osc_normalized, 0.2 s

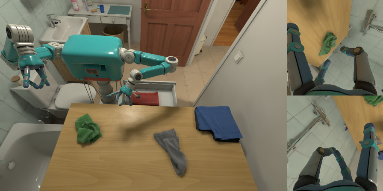R 533 -54 1400, 69 28 -67, -34 94 3, 0, tips 0 -7 122, 86 0 116, 0 3 123, -88 0 116. L 399 234 1080, 62 -50 -61, 78 50 37, 40, tips 0 27 123, 96 0 108, 0 -27 123, -96 0 109. Base. Camera 884 380 1881, -57 2 -82, -3 100 4

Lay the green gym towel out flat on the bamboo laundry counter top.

[0.003, -0.003, 0.002, 0.078, 0.032, -0.086, 1.00, 0.000, 0.000, 0.000, -0.006, 0.000, 0.006, 0.000, 0.000, 0.000, -0.008, 0.000, -0.007, 0.009, -0.039, 0.017, 0.003, -0.012, -0.002, 0.35, 0.000, 0.000, 0.000, 0.000, 0.000, 0.000, 0.000, 0.000, 0.000, 0.000, 0.000, 0.000, 0.000, 0.000, 0.000]
